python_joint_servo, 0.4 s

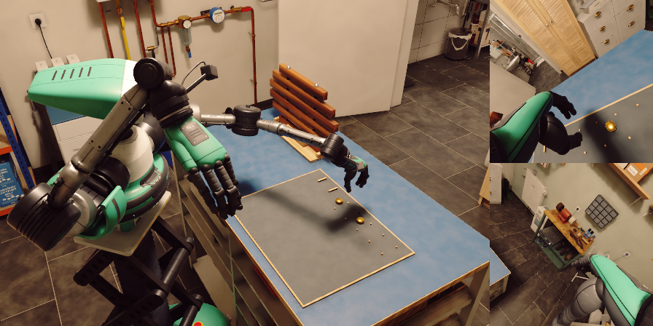R joints 151 50 -96 80 -92 113 -130, 431 -321 594, 0 0 -100, 88 -48 0, 96, tips 15 -12 123, 21 106 124, 4 106 125, -13 107 122, -28 104 102. L joints 73 39 -65 69 35 -86 78, 645 344 127, 1 0 -100, -61 -79 0, 34, tips 15 -22 124, 23 -71 125, 6 -72 125, -10 -40 66, -21 -39 59. Torso joints 310. Base. Camera 692 -889 1096, -27 77 -58, 95 30 -5
right.servo_j([2.637, 0.868, -1.678, 1.400, -1.605, 1.969, -2.267])
right.gripper.move(0.096)
right.move_thumb(0.015, -0.012, 0.123)
right.move_index(0.021, 0.106, 0.124)
right.move_middle(0.004, 0.106, 0.125)
right.move_ring(-0.013, 0.107, 0.122)
right.move_little(-0.028, 0.104, 0.102)
left.servo_j([1.273, 0.688, -1.143, 1.200, 0.613, -1.497, 1.359])
left.gripper.move(0.034)
left.move_thumb(0.015, -0.022, 0.124)
left.move_index(0.023, -0.071, 0.125)
left.move_middle(0.006, -0.072, 0.125)
left.move_ring(-0.010, -0.040, 0.066)
left.move_little(-0.021, -0.039, 0.059)
torso.move(0.310)
base.move(0.000, 0.000, 0.000)

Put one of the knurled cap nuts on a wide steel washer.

right.servo_j([2.637, 0.867, -1.678, 1.401, -1.604, 1.970, -2.266])
left.servo_j([1.234, 0.505, -1.176, 0.976, 0.542, -1.354, 1.368])
left.gripper.move(0.035)
left.move_middle(0.007, -0.072, 0.125)
left.move_little(-0.021, -0.039, 0.060)
